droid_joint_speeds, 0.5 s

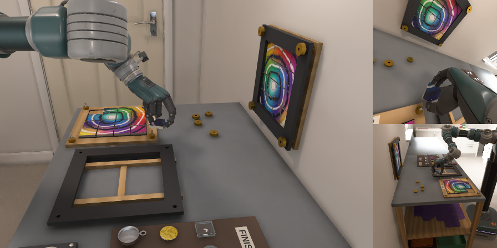R joints 48 99 -68 121 51 -100 134, 303 -533 78, -1 -14 -99, -28 -95 14, 44, tips 15 15 124, 24 74 125, 6 74 125, -10 42 56, -22 42 51. Torso joints 661. Base. Camera -414 -749 452, 87 17 -46, 20 -98 2

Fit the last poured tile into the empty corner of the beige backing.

[0.00, -0.05, 0.01, 0.04, 0.04, -0.12, 0.13, 0.70, 0.000, 0.000, 0.000, 0.000, 0.000, 0.000, 0.000, 0.000, 0.000, 0.000, 0.000, 0.000, 0.000, 0.000, 0.000, 0.000, 0.000, 0.000, 0.000]
